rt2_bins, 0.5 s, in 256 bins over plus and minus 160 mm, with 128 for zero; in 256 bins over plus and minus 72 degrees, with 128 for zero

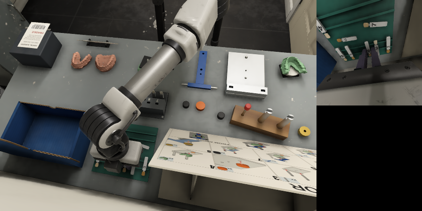R 917 -252 24, 14 -3 -99, 21 98 0, 13. Base. Camera 1018 -112 609, -42 -7 -90, 2 100 -9

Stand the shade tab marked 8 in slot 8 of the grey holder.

0 124 127 138 128 128 128 255 128 128 128
